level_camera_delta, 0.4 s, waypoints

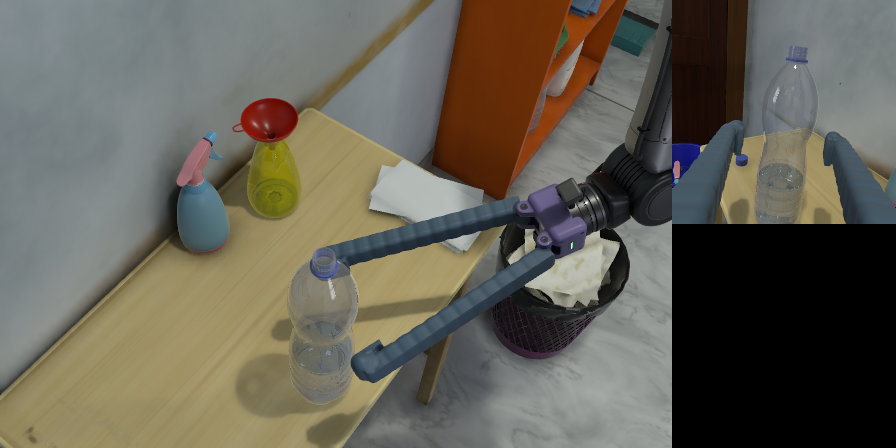R 36 838 469, -91 26 -33, -34 0 94, 123. Camera 1028, 2 81 59, 100 -3 0

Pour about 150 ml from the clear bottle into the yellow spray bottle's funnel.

R472507491500501500491
